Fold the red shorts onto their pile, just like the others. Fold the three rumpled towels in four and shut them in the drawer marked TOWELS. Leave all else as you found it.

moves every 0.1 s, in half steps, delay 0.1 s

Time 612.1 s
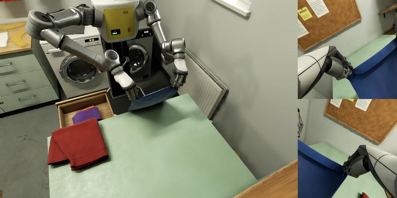C549 R487663398530594485550471418000t518549633i527553635m504552635r489551631e377590440 L545663423491594468475529592000t517458634i527444636m509445635r489448631e545684527

R518504458t505535479 L519504460t506457476
R519506460498500498500t505535479e533514492 L519508460t506457476
R519510460t505535479 L519510460t506457476
R519512462t505535479 L519514460496500499500t506457476
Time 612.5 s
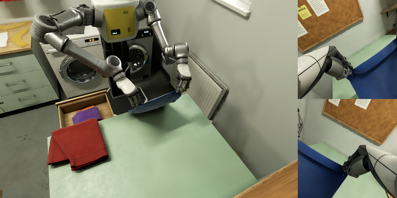C549 R491665389531594484550470419000t518549633i527553635m504552635r489551631e382593439 L549665414491594467475530592000t517458634i527444636m509445635r489448631e545680523

R517516462498502498500t505535479 L519516462t506457476
R517518462t505535479 L519518462t506457476
R517522462496500499500t505535479 L517522462496500499500t506457476
R517522462t505535479 L517524462t506457476
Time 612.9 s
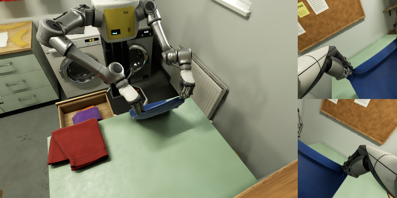C549 R495669380531593483549469419000t518549633i527553635m504552635r489551631e388597437 L553668405491593466475531592000t517458634i527444636m509445635r489448631e545677519

R517524462497500496500t505535479 L517526464t506457476
R517524464t505535479 L515526464t506457476
R516528466498500498500t505535479 L514526467496500499500t506457476
R516526466496500499500t505535479e536542497 L514526467t506457476
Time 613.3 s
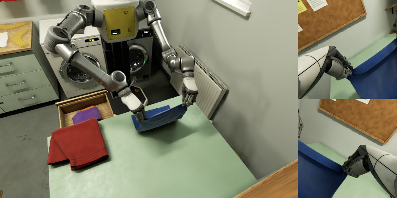C549 R498674371532593482549467419000t518549633i527553635m504552635r489551631e393605436 L557674397492593465475532591000t517458634i527444636m509445635r489448631e544674516

R514526467t505535479e540540498 L514528469496498499500t506457476
R514528469t505535479 L514528469t506457476
R514530469498502498500t505535479 L514530469496500499500t506457476
R514532469495502497500t505535479 L514532469t506457476
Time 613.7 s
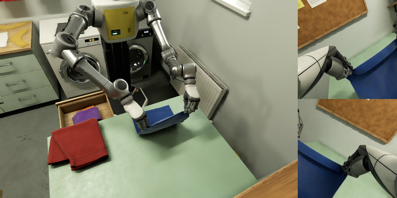C549 R502680364533592481549466420000t518549633i527553635m504552635r489551631e400612435 L560680389492592463475534590000t517458634i527444636m509445635r489448631e543672513

R513532471t505535479 L515534471t506457476
R511534473498500498500t505535479 L511534475498500498500t506457476
R510530478498500498500t505535479 L510530478t506457476
R509524484t505535479 L509526482496498499500t506457476
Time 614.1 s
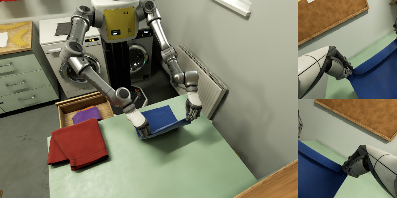C549 R505688357534592479548464420000t518549633i527553635m504552635r489551631e406622436 L563688382492592461476536590000t517458634i527444636m509445635r489448631e541667509

R506518489498500498500t505535479 L506516489t506457476
R503508493t505535479 L502508498t506457476
Rt505535479 Lt506457476
Rt505535479 L499498504t506457476
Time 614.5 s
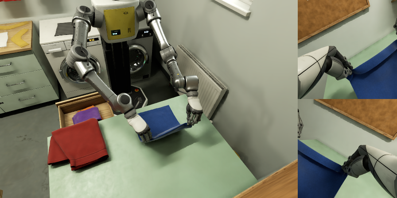C549 R506692353534591479548463421000t518549633i527553635m504552635r489551631e410629437 L565692379493591460475537589000t517458634i527444636m509445635r489448631e540665506

R497498505t505535479 Lt506457476
Rt505535479 Lt506457476
Rt505535479 L498498502t506457476
Rt505535479 Lt506457476
Rt505535479 Lt506457476
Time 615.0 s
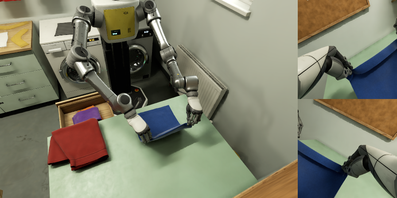C549 R506692353535591478548463421000t518549633i527553635m504552635r489551631e410629437 L565692379493591460475537589000t517458634i527444636m509445635r489448631e540665506

R497496505t505535479 Lt506457476
Rt505535479 Lt506457476
Rt505535479 Lt506457476
Rt505535479 Lt506457476
Rt505535479 Lt506457476
Rt505535479 Lt506457476
R499498506t505535479 L497498507t506457476
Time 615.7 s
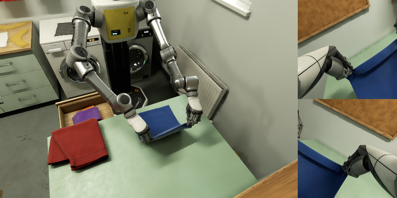C549 R506692353535591478548463421000t518549633i527553635m504552635r489551631e409629437 L565692379493591460475537589000t517458634i527444636m509445635r489448631e540665506

R497500515498502502500t505535479 L494498513502500498500t506457476
R492500524499504506500t505535479 L490500524505498495500t506457476
R490500534500506508500t505535479 L488500533507494495500t506457476
R488502541500506510500t505535479e503466495 L485502538507492495500t506457476
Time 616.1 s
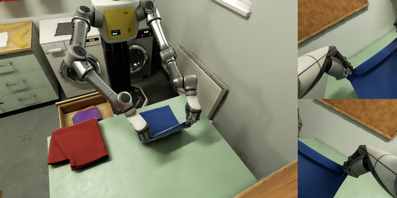C549 R505692356532592477548463420000t518549633i527553635m504552635r489551631e408627437 L564693381496592462475536590000t517458634i527444636m509445635r489448631e540668508

R486506543500508512500t505535479e504464497 L481504540507492495500t506457476e507520523
R484506544502506512500t505535479e502468498 L480506543509494494500t506457476e515518526
R483510546506504509500t505535479e494476499 L482508544508498498500t506457476
R482506542505500505500t505535479e489482498 L482506542506500501500t506457476
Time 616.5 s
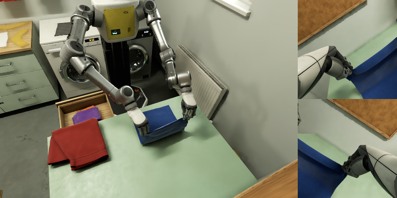C549 R502694364525594476546467418000t518549633i527553635m504552635r489551631e406620436 L561694389501594466472533590000t517458634i527444636m509445635r489448631e541674514

R482506544507500503500t505535479 L482508542507500503500t506457476
R480506543507500503500t505535479 L482508542507500503500t506457476
R480508543507500505500t505535479 L482508542507500503500t506457476
R482510542507500505500t505535479 L482508542507502503500t506457476
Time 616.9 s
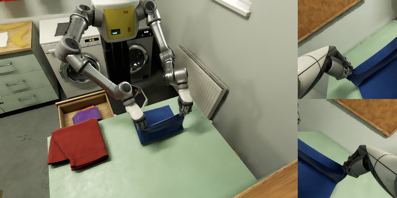C549 R498696373522595480547472416000t518549633i527553635m504552635r489551631e401616435 L556696398500596471471528591000t517458634i527444636m509445635r489448631e541680520

R484510542507500505500t505535479 L484510542507502503500t506457476
R484512542t505535479 L483512540507500503500t506457476
R483512540505498503500t505535479e494492499 L483514540509500502500t506457476
R483516540507498505500t505535479e498492498 L483514540508500500500t506457476
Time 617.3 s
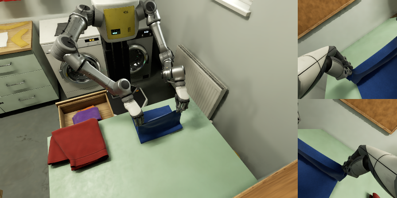C549 R494699382520597484547476415000t518549633i527553635m504552635r489551631e397615435 L553699407498597475471524593000t517458634i527444636m509445635r489448631e541685525

R483518538507500505500t505535479e498496498 L483518540506500501500t506457476
R483520540507500505500t505535479 L483520538507500503500t506457476
R483522540505500503500t505535479 L483524538507500503500t506457476
R483522538505500503500t505535479 L485522536507500503500t506457476
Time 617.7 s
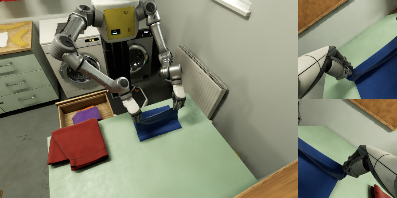C549 R491703390517598488548481414000t518549633i527553635m504552635r489551631e395614435 L549703415497598480470519594000t517458634i527444636m509445635r489448631e540689531

R485524536507500503500t505535479 L485524536507500503500t506457476
R486524533507500505500t505535479 L485524536507502503500t506457476
R487526535507500505500t505535479 L487526535507502503500t506457476
R488526533507500503500t505535479e506510499 L488526533507500503500t506457476
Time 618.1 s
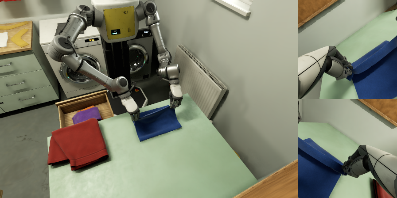C549 R488708397515599492548486414000t518549633i527553635m504552635r489551631e393616435 L546708422496599484471514595000t517458634i527444636m509445636r489448631e539694536

R488526531505500503500t505535479 L487526529507500503500t506457476
R489522525505500503500t505535479 L489524525506500501500t506457476
R490520520505500503500t505535479 L492520520506500501500t506457476
R494514513t505535479 L494512513t506457476
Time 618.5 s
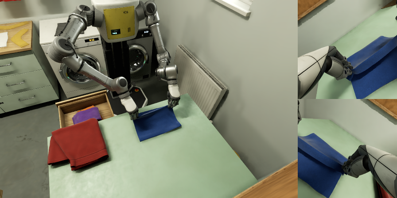C549 R485714402513599496549490413000t518549633i527553635m504552635r489551631e392617435 L544714428495599488470510595000t517458634i527444636m509445636r489448631e538697540

R498506509t505535479 Lt506457476
Rt505535479 Lt506457476
Rt505535479 Lt506457476
Rt505535479 Lt506457476
R499498504t505535479 L499500504t506457476
R498500509t505535479 L500500508t506457476
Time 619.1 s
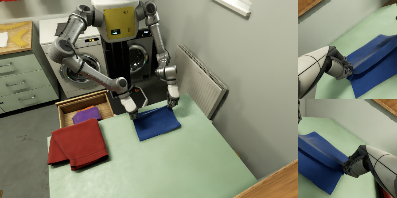C549 R485715404512599497549491413000t518549633i527553635m504552635r489551631e392618435 L543715429494599489470509595000t517458634i527444636m509445636r489448631e537697541

R497502515500502502500t505535479 L498502513502500500500t506457476
R496504521500504502500t505535479 L497504517t506457476
R495508525501504504500t505535479 L496508519502498500500t506457476
R495512527501504504500t505535479 L496512521504498497500t506457476
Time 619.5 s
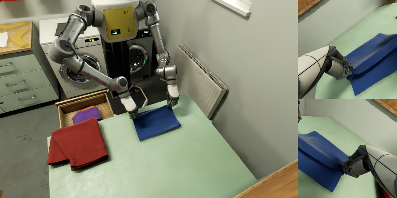C549 R484716406512599497548492412000t518549633i527553635m504552635r489551631e392619435 L543716431495599490470508595000t517458634i527444636m509445636r489448631e537698542

R497512525501504504500t505535479e512508500 L496514521t506457476
R496514523501504504500t505535479e516506499 L498514519504498499500t506457476e502506510
R498516521501506504500t505535479e516508501 L499514515t506457476e500500508
R499514516t505535479e518510500 L498514513504500497500t506457476
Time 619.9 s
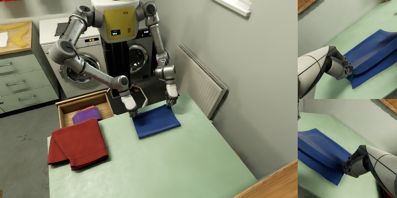C549 R483719411509600497545494411000t518549633i527553635m504552635r489551631e394620435 L542719435496600492469506595000t517458634i527444636m509445636r489448631e536701545

R499520516501504504500t505535479 L499520515504500497500t506457476
R499520515501506506500t505535479 L498522513506498497500t506457476
R500522512502506508500t505535479 L500522510506496497500t506457476
R502522510502506508500t505535479 L499522506506496497500t506457476
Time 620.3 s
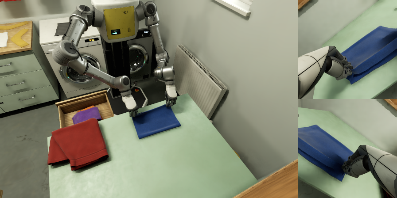C549 R483723414507600498543495410000t518549633i527553635m504552635r489551631e397622436 L542723437497600494469505595000t517458634i527444636m509445636r489448631e536701547

R503522504499506504500t505535479 L500522500501498496500t506457476
R504520497496506503500t505535479 L501520494499500496500t506457476
R504516491496504501500t505535479 L504516491497500496500t506457476i491527486
R504510489496504501500t505535479 L504510491497500496500t506457476
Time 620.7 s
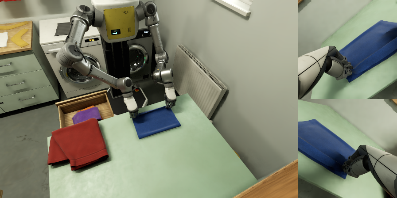C549 R484728414502600497538497408000t518549633i527553635m504552635r489551631e401626436 L543728437500600497467503594000t517458634i527444636m509445636r489448631e534702547

R503506493496502499500t505535479 L503506493t506457476
R502502498t505535479 Lt506457476
Rt505535479 Lt506457476
Rt505535479 Lt506457476
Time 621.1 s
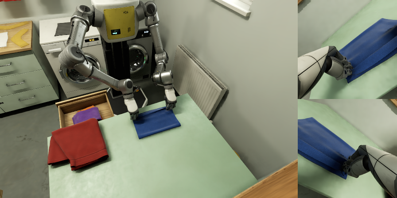C549 R484730412502600495537495407000t518549633i527553635m504552635r489551631e402628436 L543730435502600496467504594000t517458634i527444636m509445636r489448631e534701547

Rt505535479 Lt506457476
Rt504531482i492478488m502488493r500502500 Lt505460479i492525488m496512494r500499500
R499498504t501514493i496491495m502500497r500508501 Lt502477490i496510495m498502497r500492501
Rt498490501i499510500m502512500r500520503 L499498504t499501498i499491500m499488499r500483500
R499498504t497480502i500514500m502517501r500522502 Lt498511500i499485500m502484500r500485500
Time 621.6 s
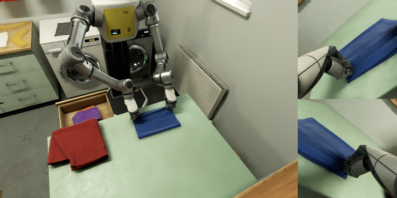C549 R485730412503600495537494407000t518549633i526553635m503552635r489551631e402628436 L543730435502600496467505594000t517459635i526444636m505445636r489448631e534701547

R497498505t496476502i498517499m502517500r500514500 L499498504t498515500i499483499m500484500r500491499
Rt496478502i498516499m503515500r500505498 L499496504i499488499m500491500r500493500
Rt499493500i497512499m503510499 Lt499505500i499496499m500497500
R499496504t500501501m502506500 L499496504i500501500m500501500
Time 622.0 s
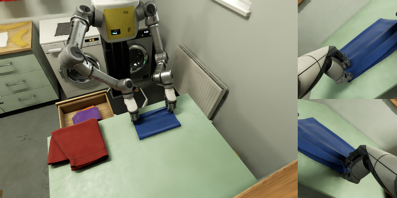C549 R484730413503600495537494407027t515528634i525571635m506572635r488572632e401628436 L543730436502600496467505594027t515470634i525427635m506427635r489431631e534702547

Rt501504500 L497498505t500499500
R499496504i498501501m501499500 L497498505t500498500i500499500m500499500r500501500
Ri498499501m501497500 L499498504t501494499i500501499m500501499r500504500
R498498502i498498501m501495500 Lt501490498i499503499m500502499
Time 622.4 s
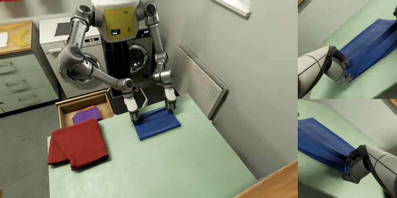C549 R484729414503600495537494407033t515529634i525577634m507579635r488572632e401628436 L543730436502600496467505594027t515471634i525428635m506428635r489428631e534702548

Ri499497501m501495500 Lt501489497i499505499m500503499
Ri499497500m501494499 L498498502t500491498
Rm501495499 Lt500496499r500501500
Ri499498500m501495499 Lt499501501i501500500
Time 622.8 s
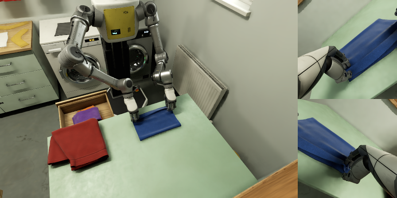C549 R484729414503600495537494407029t515529634i525574635m507576636r488572632e401628436 L543730436502600496467505594014t517461632i524431634m506430634r489431631e534702548

Lt499504502i501499501m500500501r500502500
Rm501496499 Lt499505502i501498501
L498498502t499504501r500502500
Lm500501500r500502500
Rm501497499
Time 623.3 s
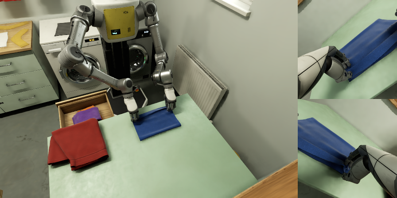C549 R484729414503600495537494407026t515530634i525571635m507572635r488572632e401628436 L543730436502600496467505594017t516463633i525430635m506430635r489434631e534702548

hold
Ri499502501 Lt500501500
R499494504 L500492502
R499486504e508486498 L498486502
R499478504e504478497 L498478502
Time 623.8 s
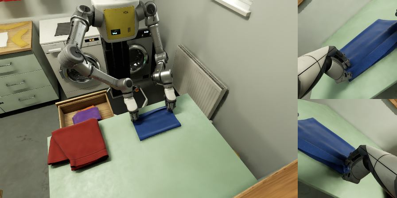C549 R484729414503600495537494407026t515530634i525571636m507572636r488572632e401628436 L543729436502600496467505594018t516465633i525430635m506431635r489435631e534702548

R499474504 L498474502t499505501i500498501m500497501r500493500
R497472505i500503500 L498470502
R499470504 L498470502i500499500m500498500
R499474504 L498474502
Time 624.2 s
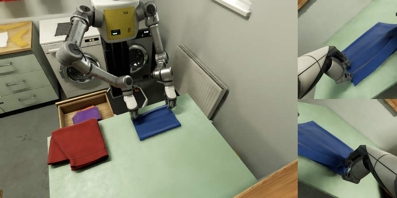C549 R483724414503600495537494407026t515530634i525571635m507572636r488572632e400623436 L542724437502600496467505594025t515469634i525428636m506429636r489429631e535702547

R499480504 L501480504t500501500r500499500
hold
Rm500496499
hold
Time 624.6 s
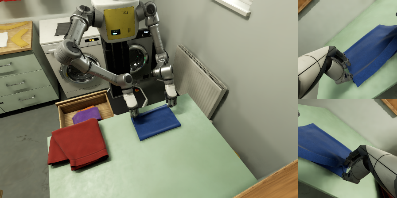C549 R483721415503600495537494407026t515530634i525571635m507572635r488572632e400621435 L542721437502600496467505594025t515470634i525429635m506429635r489428631e535701546

Ri499504501
hold
Rt500498500i499506501m500498499r500502500 L498496500t500501500i500499500m500498500r500499500
Rt499495500i499510500m500502498r500505500 L496496499498504500500t499505500i500495500m500495500r500495500
Rt499492500i499514500m501507498r500508500 L494494499498510500500t499508500i500492500m500492500r500492500
R498500502t498490500i499518499m501510498r500510500 L491492498500518500500t498510500i500489500m500490500r500490500
Ri499516500m501508499 L487490494500524500500t499508500m500492500r500492500
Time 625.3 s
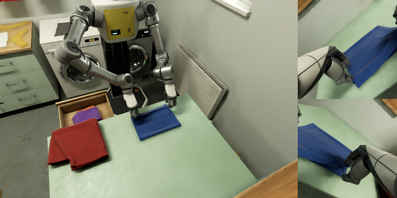C549 R483721415503600495537494407036t514525634i524577635m506578635r488577632e400621435 L542720436501600495470505595034t514474634i525424635m507424635r489423631e536701546

R499502504i499512499m501504499 L484490491500528500500
R499504504 L484488491500530500500
R497504505i499504500m501497500 L482490491500530500500
R496502503i499502501m501495500 L482492491498530500500
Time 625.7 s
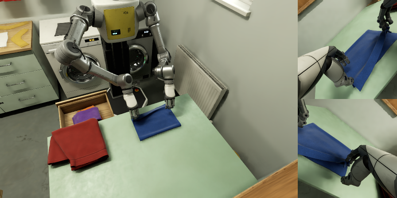C549 R483721415503600495537494407055t513518634i525589635m506589635r488584632e400621435 L539719435501600495486505599049t513482634i525416635m507416635r489416631e540698545

R497502505i499501501m501494500 L480492490498530502500
R499502504i499500501m501493500 L482492489500530502500
R499502504i499500500m501493500 L482494491500530500500
R498502502i499500500m502493499 L480494490500530500500
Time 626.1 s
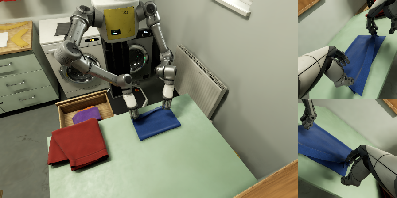C549 R483722415503600495537494407054t513518634i525588635m506588635r488584632e399622435 L535718432500600495508505600050t513482634i525416635m507416635r489416631e545695542

R499504504 L478496490500530502500
R499504504i499501500m501494499 L480496490500530502500
R499502504 L480496490498530500500
R497502505 L479496488498530500500
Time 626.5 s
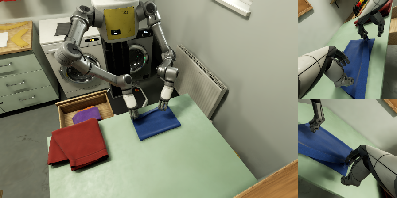C549 R483724416503600495537494407051t513518634i525584635m507584635r488584632e399623436 L530717430499600496532504595050t513482634i525416635m507416635r489416631e548691539

R497502505 L477500488500530500500
R496502503 L477500488500530500500
R498502502 L478502490500530500500
R499504504 L477502488500530500500
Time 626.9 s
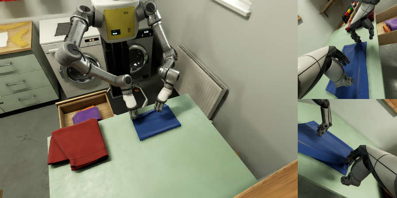C549 R482724416503600495537494407050t513518634i525583635m506583635r488584632e399624436 L526717427498600496552505585050t513482634i525416635m507416635r489416631e550687534

R499504506 L477504488502530502500
R497502505 L475504487500530502500
R497502505 L475506489500530500500
R497504505 L475508489500530500500
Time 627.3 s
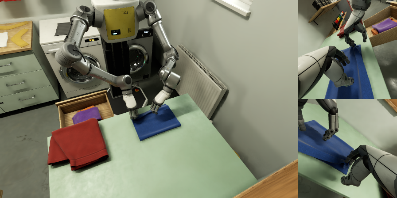C549 R482725417503600495537494407050t513518634i525583635m506583635r488584632e399625436 L521719424497600497569504572050t513482634i525416635m507416635r489416631e550682528

R499504504e508498500 L475508487500530500500
R499502504i500503501m502496500e508496500 L473508487500530500500
R499500504e506502501 L475508489500528500500
R499502504e504510501 L475508489500526500500
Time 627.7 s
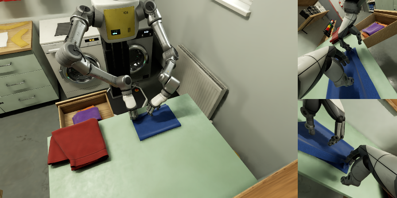C549 R482726417503600495537494407049t513518634i525583635m506583635r488584632e399624436 L516721421497600498583504555050t513482634i525416635m507416635r489416631e547676520

R499502504m501497499 L482508491500522500500
L485506495500516500500
Ri498504500 L494502499500508498500
Rm500497499 L496498503
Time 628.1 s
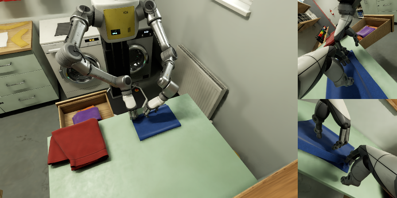C549 R482727418503600495537494407049t513518634i526583636m507583636r488584632e399625436 L512723418496600498591504541050t513482634i525416635m507416635r489416631e543672514

Ri498504499 L500496502500500500500
hold
hold
Ri499503500m501497499
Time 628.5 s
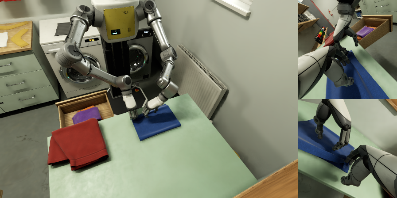C549 R482727418503600495537494407050t513518634i525584635m506583635r488584632e399625436 L511723418497600499592503540050t513482634i525416635m507416635r489416631e543671513

L499498504
L499504504
L498510502
L496516503500500498500
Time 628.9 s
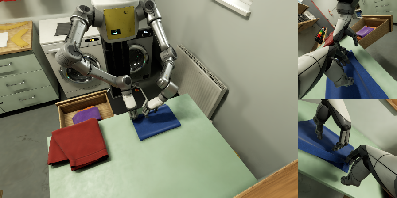C549 R482727418503600495537494407050t513518634i525584635m506583635r488584632e399625436 L511724418497600499592503540050t513482634i525416635m507416635r489416631e543672513

L496520503
L496524503
L496526503502500498500
L497522505
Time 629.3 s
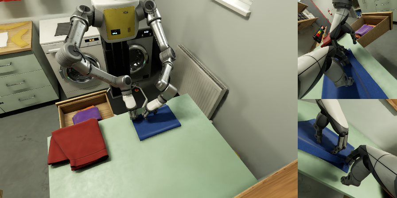C549 R482727418503600495537494407050t513518634i525584635m506583635r488584632e399625436 L511729418498600499592503540050t513482634i525416635m507416635r489416631e541672513

L497514505
Ri499502501m501498500 L499508504
L499506504
R500500502
